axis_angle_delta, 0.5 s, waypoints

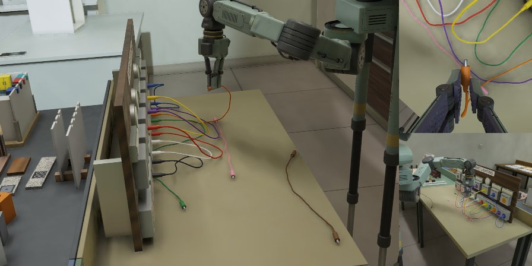R 652 -38 178, 7 9 -99, 74 -68 -1, 11. Base. Camera 837 1567 723, -7 -91 -41, -99 11 -7

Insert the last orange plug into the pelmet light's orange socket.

position: 6.5 -11.9 1.1; rotation: -0.02 0.00 -1.00 30.8; gripper: 0.0
